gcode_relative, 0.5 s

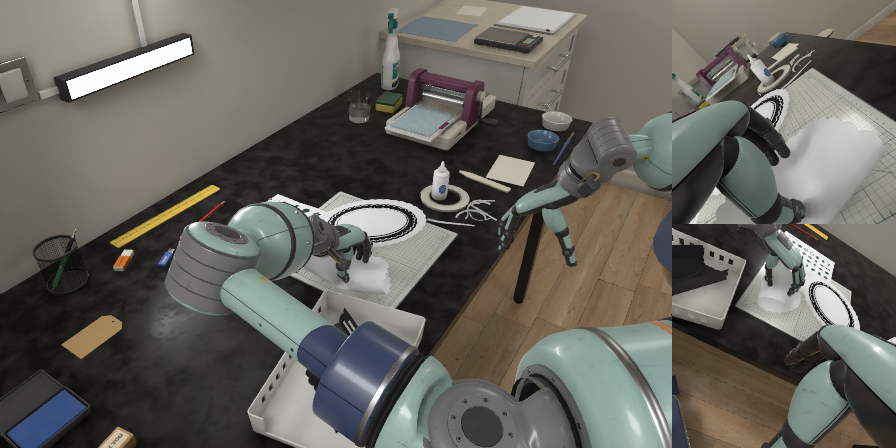R 450 -64 180, -22 -9 -97, 75 62 -23, 96, tips 15 -12 123, 21 106 124, 4 107 125, -13 107 122. L 648 208 27, 16 -14 -98, -67 71 -21, 46, tips 13 -17 125, 21 -79 125, 4 -78 125, -13 -79 122. Camera -210 395 773, 80 -14 -59, -18 -98 -1

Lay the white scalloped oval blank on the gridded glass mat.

T2 G91 G1 X1.4 Y-4.8 Z0.2 A0.0 B-0.1 C-1.3 S46.6
T2 M100 (thumb) 1.4 2.2 -0.3
